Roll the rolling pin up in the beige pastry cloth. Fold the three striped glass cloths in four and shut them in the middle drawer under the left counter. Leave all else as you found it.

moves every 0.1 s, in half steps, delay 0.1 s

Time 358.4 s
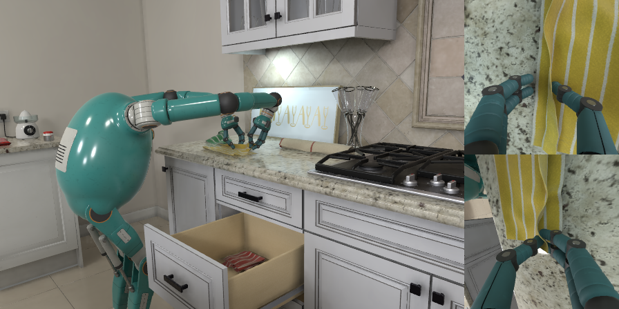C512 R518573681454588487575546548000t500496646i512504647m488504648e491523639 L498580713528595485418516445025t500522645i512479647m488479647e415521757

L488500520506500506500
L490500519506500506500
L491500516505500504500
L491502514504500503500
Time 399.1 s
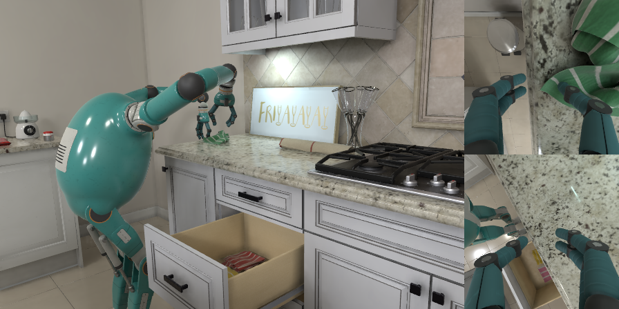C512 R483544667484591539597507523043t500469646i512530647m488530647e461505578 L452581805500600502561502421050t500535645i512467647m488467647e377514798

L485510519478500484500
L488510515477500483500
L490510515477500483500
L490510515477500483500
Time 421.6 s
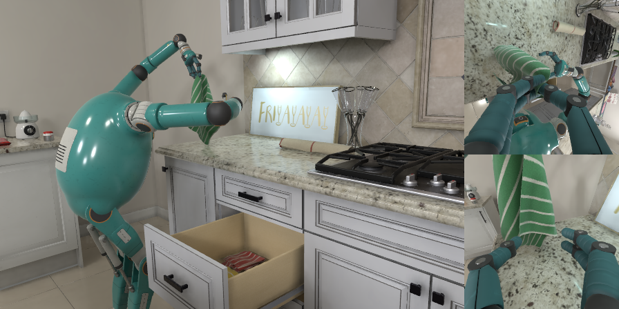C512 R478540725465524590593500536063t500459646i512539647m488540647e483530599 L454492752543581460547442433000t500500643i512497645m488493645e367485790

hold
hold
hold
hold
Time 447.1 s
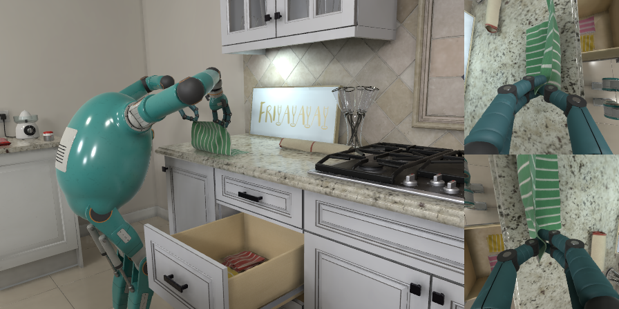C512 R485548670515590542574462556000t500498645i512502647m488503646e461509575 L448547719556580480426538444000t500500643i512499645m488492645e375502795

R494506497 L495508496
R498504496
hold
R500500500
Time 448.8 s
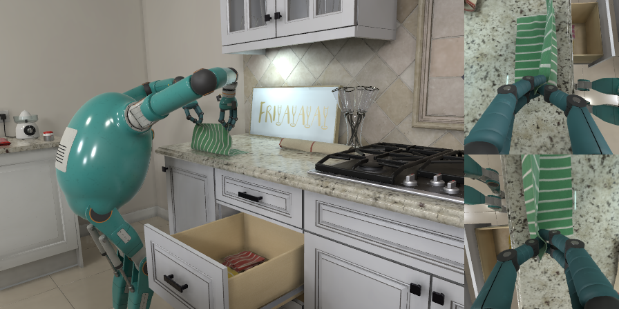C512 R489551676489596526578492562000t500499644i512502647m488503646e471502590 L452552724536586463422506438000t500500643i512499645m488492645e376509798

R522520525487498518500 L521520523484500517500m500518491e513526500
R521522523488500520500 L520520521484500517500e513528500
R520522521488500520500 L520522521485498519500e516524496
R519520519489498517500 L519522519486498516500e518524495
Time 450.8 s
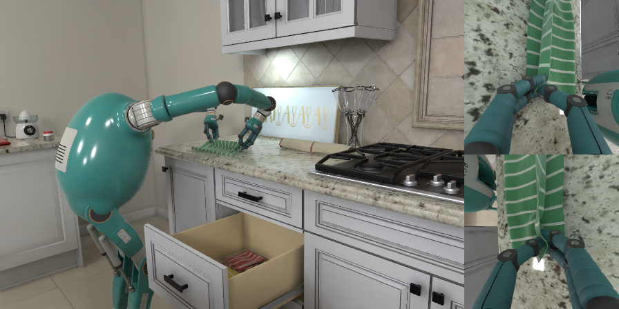C512 R506575691444583500567546559000t500499644i512503647m488503646e489513638 L466577738499574433436448444000t500500643i512498645m488493645e392534790

hold
hold
R503502501499500503500 L502500504499500503500
R505502504497500504500 L505500504497500504500
R505500504496500505500 L506500503497500504500
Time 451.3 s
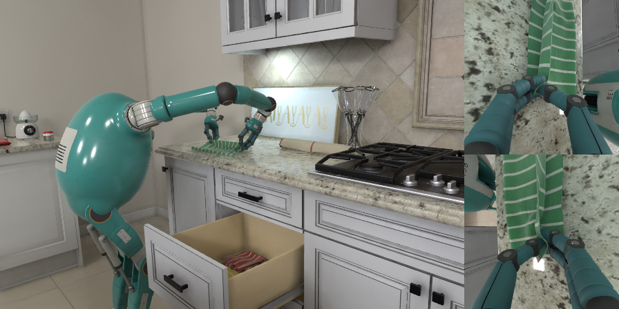C512 R506575691444583500567546559000t500499644i512503647m488503646e489514639 L466577738499574433436448444000t500500643i512498645m488493645e392535790

R505500504496500505500 L505500504497500504500
R506500503497500504500 L505500504497500504500
R505500504497500504500 L506500503496500502500
R504500503 L504500503
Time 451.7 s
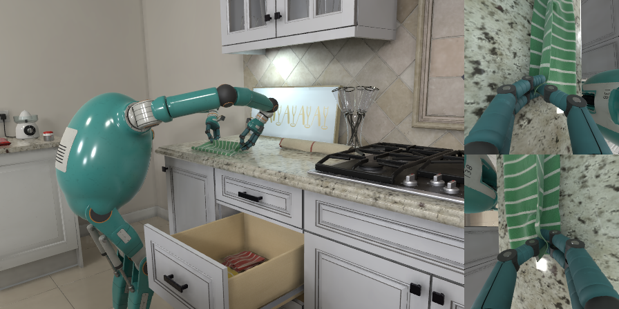C512 R507575692441581498565549558000t500499644i512503647m488503646e489516643 L467577739497573431437445445000t500499642i512498645m488493645e394535788

hold
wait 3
Rt500520487i500483489m500483490 Lt500484489i500514492m500514492
Rt500502496i500499496m500499496 L501498502t500500497i500500497m500502497
R503498501t500481501i500513499m500513499 Lt500518502i500485501m500488501
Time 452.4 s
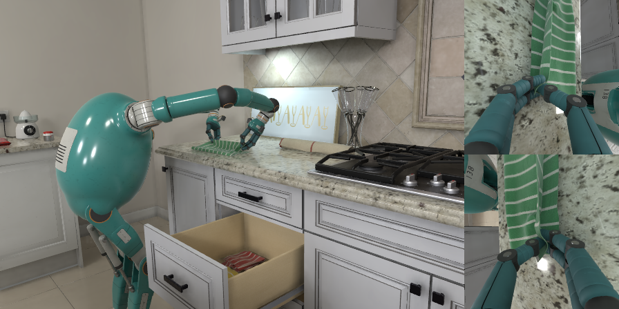C512 R507575692440580497564551557000t500499644i512503647m488503647e489517645 L468577740497572431437444445000t500500642i512498645m488493645e395535788

Rt500474502i500519500m500520500 L501496502t500521503i500478502m500483501
R500498500t500471503i500520500m500527501 Lt500528504i500476502m500482502
R500498500t500481501i500518500m500519501 Lt500517502i500486501m500489501
R503496501t500493500i500510500m500509500 L502498499t500508501i500495500m500496500
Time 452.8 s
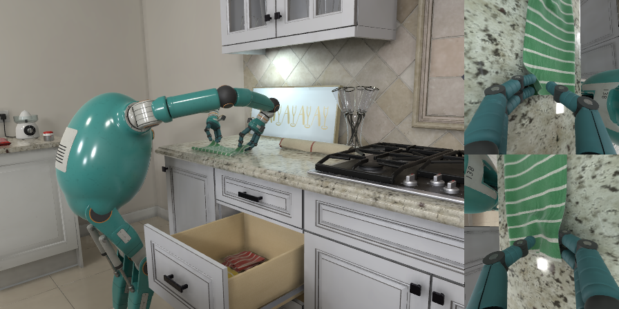C512 R508575693440580497564551557025t500477645i512519646m488520646e489517645 L468577740497572431438444445023t500519645i512480646m488479646e395535788

Ri500505501m500502501 L501496502t500501500
R504496500t500501500 L500494504t500499500
R508494498 L500494509
R513490495 L500490513t500499500
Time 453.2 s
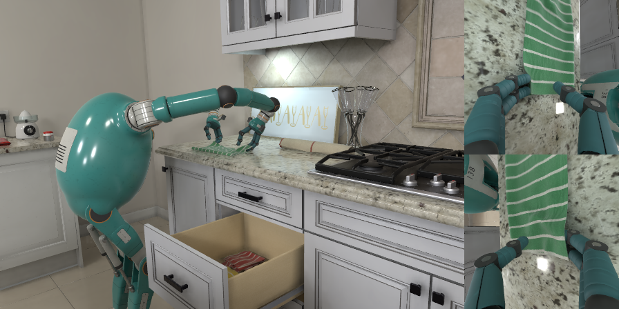C512 R508574693440580497564551557041t500470645i512528646m488528646e489517646 L468576740497572431438444445035t500527646i512474646m488475646e395535788

R519486492501500497500 L500486521502500499500
R523484492504500495500 L499484523503500496500
R524484494504500495500 L497484524504500495500
R523484492504500495500 L497482524506500494500
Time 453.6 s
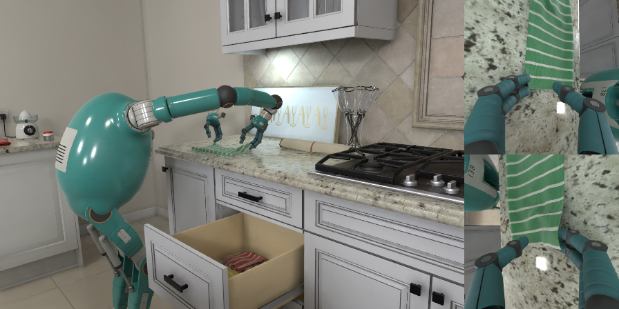C512 R512571691441581498565549558041t500470645i512528647m488529647e489517647 L468573745498573431437446445034t500526645i512474646m488475646e394533789

R519480490505500493500 L496480522505500493500
R514478488508500489500 L493480517506500490500
R510476488509500486500 L490478512510500488500
R510474488510500485500 L489474510511500487500
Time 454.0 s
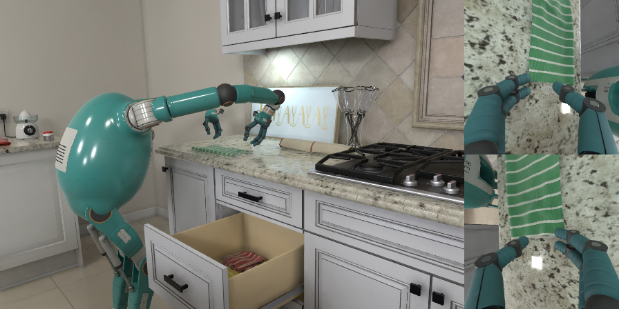C512 R517567689446584502568542560041t500470645i512528647m488529647e489514644 L467569750502576434434452442034t500526645i512474646m488475646e391530791

R510474488510500485500 L489474510510500485500e472472519
R508474489511500487500 L491474509510500485500
R507474492511500487500 L493474508510500488500
R505480493508500489500 L494480506509500491500
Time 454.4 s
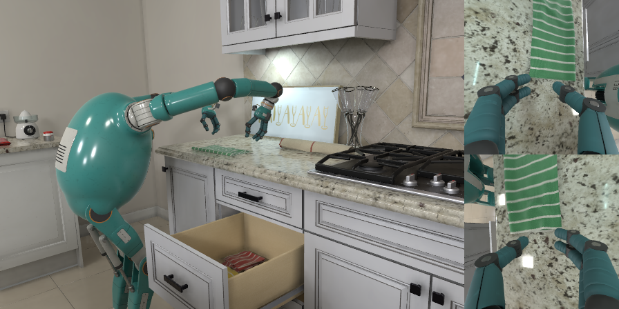C512 R518562687455589509572530563041t500470645i512528647m488529647e488508635 L465564752510580441429464439034t500526645i512474646m488475646e385525796

R503486496505500493500 L496488505505500493500
L499494503
R500498500
hold
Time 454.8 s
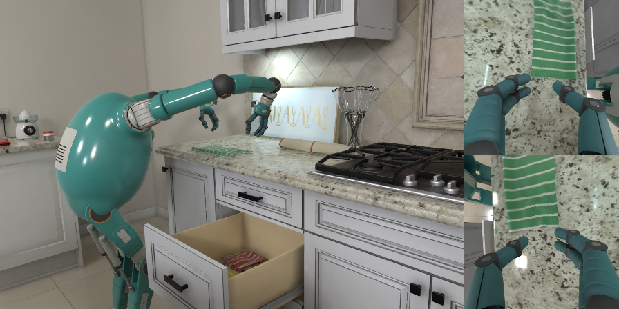C512 R519559686460591513573523564041t500470645i512528647m488529647e487506630 L465560753515582444428471437034t500526645i512474646m488475646e382523797

hold
R496500502499502498500t500492500i500508500m500508500 L497498504t500503500i500498500m500497500
R493498504499506498500t500490500i500510500m500509500 L494496506503498501500
R488498507496512497500 L489492510505496502500i500498500
R481498508494516494500t500496500 L486490512505496502500
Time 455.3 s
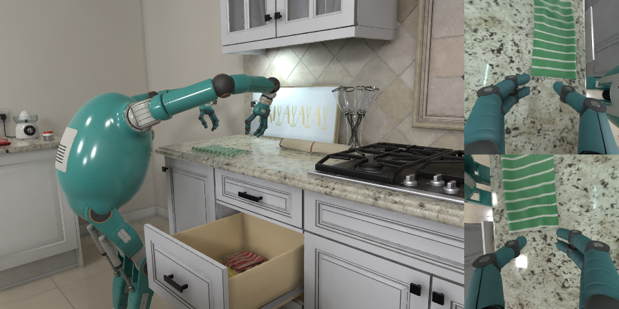C512 R519559686461591513575523562051t500465645i512533647m488533647e487505629 L464560754515582445428471437038t500528645i512473646m488473646e381522797

R476498510494520492500m500502500 L481488515507494501500i500499500
R473496514494524492500 L477486517509492500500
R470496516493528490500e489478479 L475484520510492502500
R468498517493530490500e487476480 L473486521511492503500
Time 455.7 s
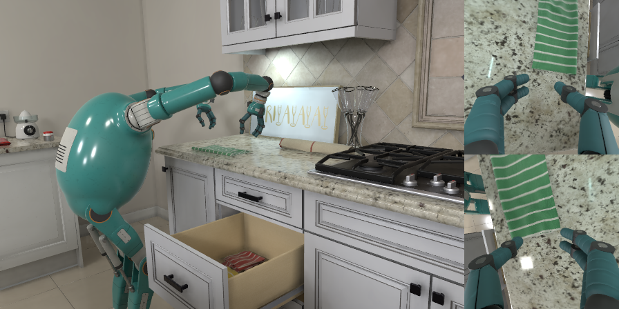C512 R514558689468594514584522549059t500461645i512538647m488537647e485502625 L460558757517585451431474432040t500529645i512472647m488472646e377519800

R466498518492530489500e487476484 L472486519513492502500
R467498515492530489500 L472486519512492501500
R468498517493532490500 L470486520510492502500
R466498518493532490500 L470486520510492502500
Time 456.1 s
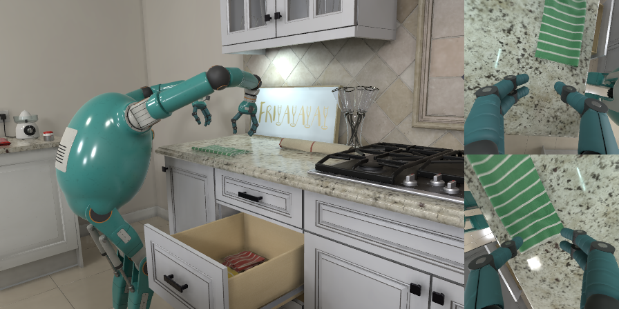C512 R507558692478597514595517527059t500461645i512538647m488537647e483497621 L454555762519589459436480426040t500529645i512472647m488472646e370515802

R466498518491530491500 L470488520511490503500
R466498518491530491500 L469490519511490503500
R466502518493532495500 L471490518509490504500
R466502518494534497500e492480515 L468490517509490504500
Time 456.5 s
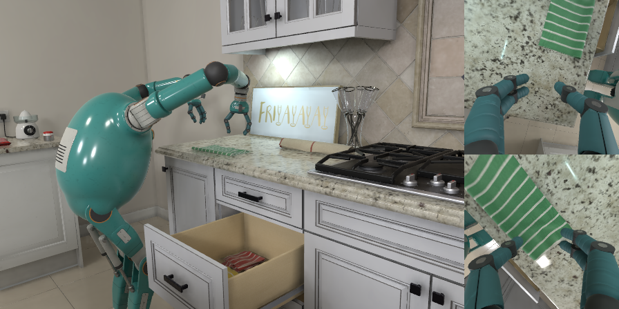C512 R500558696487599511599512503059t500461645i512538647m488537647e481494621 L448552766520593468442485420040t500529645i512472647m488472646e364511803

R466504518494532497500e491478516 L468492517510488506500
R464506521495532496500 L468492517508488507500
R465508519495532498500 L467492515507490505500e474484502
R466510518495534498500 L467490515507488505500e470480498
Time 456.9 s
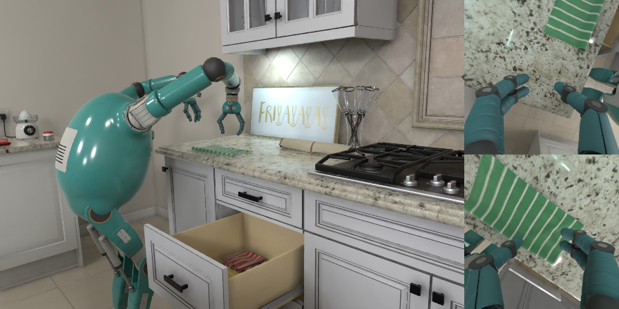C512 R492559700493599509597509478059t500461645i512538647m488537647e479490625 L441550770519595476450488414040t500529645i512472647m488472646e358509804

R467512520494534497500 L466492513507488505500
R468516517494532497500 L464496512508490507500
R470514516495532498500 L465492514510490506500
R472518515495532498500 L465494512507488505500
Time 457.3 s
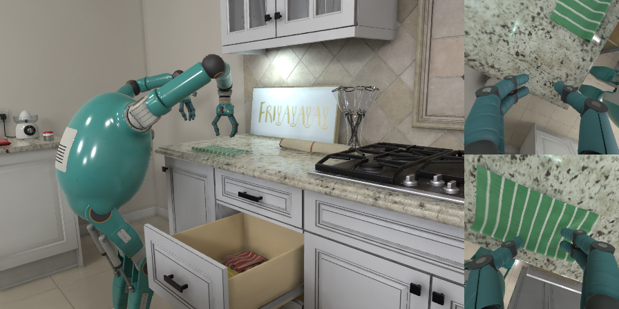C512 R485562704496600505589506454059t500461645i512538647m488537647e478486631 L433548774517597483458492410040t500529645i512472647m488472646e352505804

R477522512494530497500 L466496509507488505500
R481526510495528496500 L469496510507490505500
R486532507496524497500 L472496508506492503500
R489534506497518499500 L479498507505494504500
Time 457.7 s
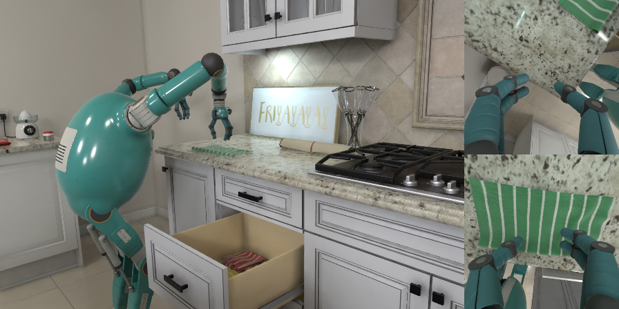C512 R480566707499600501575501434059t500461645i512538647m488537647e477485637 L426547776515598491466496406040t500529645i512472647m488472646e346504804

R493528504497512499500e498498517 L484500504504496503500
R495518503499510498500 L490500503503496501500
L494498501501498502500
R500502500
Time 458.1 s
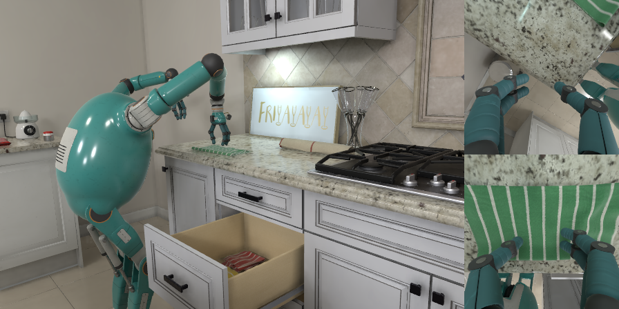C512 R478572708500600499568499426059t500461645i512538647m488537647e477485641 L422547778514599494470499405040t500529645i512472647m488472646e343503804

hold
hold
R500506500
R499512498
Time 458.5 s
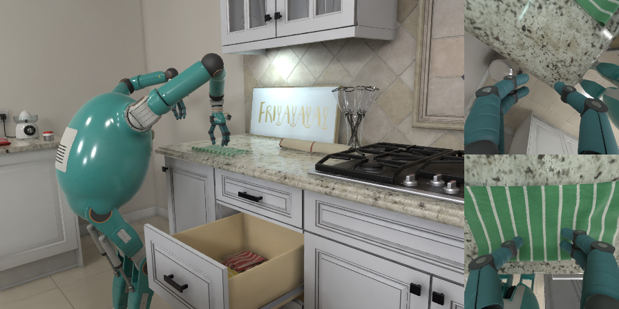C512 R478573708500600500567499426059t500461645i512538647m488537647e477485641 L422547777513599494470498405040t500529645i512472647m488472646e344503804

R499516498
R499518498
R499520498
R499520498
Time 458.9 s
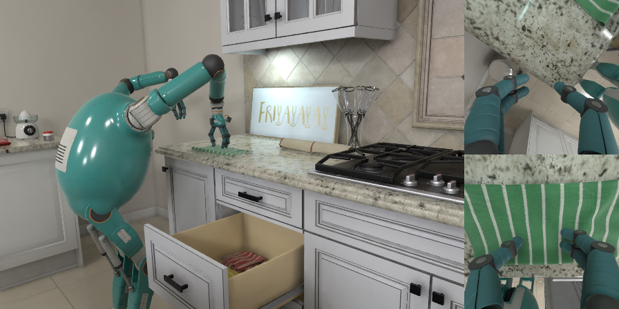C512 R478576708500600500567499426059t500461645i512538647m488537647e477486642 L422547778513599494470498405040t500529645i512472647m488472646e344503804

R499518498
R500514500
hold
hold
